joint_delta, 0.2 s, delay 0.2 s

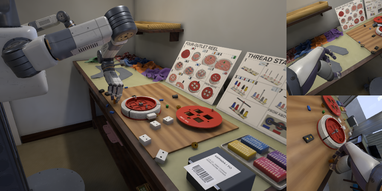R joints 110 17 -123 112 101 -97 162, 413 -146 835, -21 -4 -98, 17 -98 0, 11, tips 15 29 124, 15 65 126, 6 44 74, -10 40 66, -21 39 59. L joints 70 96 -49 116 114 -68 16, 422 359 1030, -10 -36 -93, -97 23 2, 27, tips 15 -14 124, 21 -77 125, 6 -34 76, -9 -32 67, -20 -34 61. Torso joints 587. Base. Camera 69 -959 1225, 49 78 -39, 85 -53 0

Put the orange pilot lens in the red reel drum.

R500500500501500501500492t500504500i501493500m500500500r500500500l500500499 L500500500500500500500499t500500500i500500500m500500500r500500501l501500501 B500500500
